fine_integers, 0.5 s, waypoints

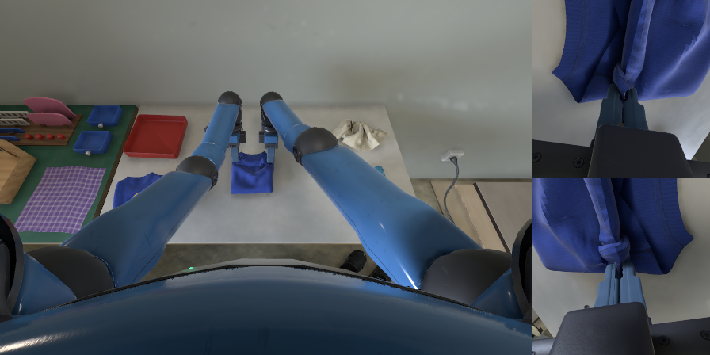R 573 -16 43, -41 0 -91, 91 0 -41, 6. L 573 126 43, -41 0 -91, -91 1 41, 6. Base. Camera 95 0 784, 47 0 -88, 1 -100 0
57254,-1554,4255,-19922,-19878,4291,567,57342,12555,4251,19812,-19904,-4236,609,0,0,0

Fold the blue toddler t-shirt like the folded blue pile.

57255,-1554,4281,-19917,-19876,4293,2067,57317,12550,4258,19921,-19977,-4246,2008,1,-15,-2
